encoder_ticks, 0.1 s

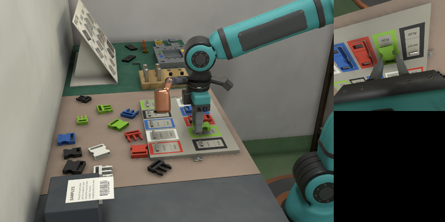R joints 14 -17 129 0 68 -10, 446 -98 38, 0 0 -100, 8 100 0, 33. Camera 756 857 614, -20 -86 -47, -97 23 -1
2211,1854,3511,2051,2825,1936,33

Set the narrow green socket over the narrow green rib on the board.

2211,1858,3520,2051,2812,1937,24
